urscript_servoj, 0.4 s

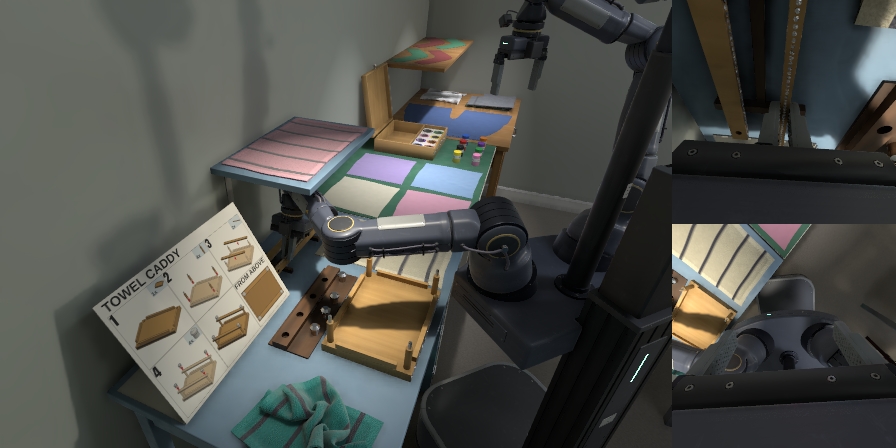R joints -38 19 24 65 -19 114 57, 309 -5 517, 0 0 -100, 0 -100 0, 110. L joints 65 78 85 63 -112 100 -50, 468 576 39, -20 23 -95, -72 -69 -2, 9. Torso joints 502. Base. Camera -512 814 794, 78 -32 -54, -38 -93 0
servoj([-0.6602, 0.3402, 0.4127, 1.1431, -0.3258, 1.9818, 0.9868]) # right
rq_move(0) # right
servoj([1.1404, 1.3688, 1.4849, 1.1031, -1.9529, 1.7539, -0.8738]) # left
rq_move(235) # left
set_torso([0.502])
set_base([0.000, 0.000, 0.0000])

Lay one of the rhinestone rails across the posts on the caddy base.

servoj([1.2355, 1.3561, 1.4701, 1.3255, -2.0549, 1.6479, -0.6999]) # left
rq_move(255) # left
set_base([0.000, 0.000, -0.0003])
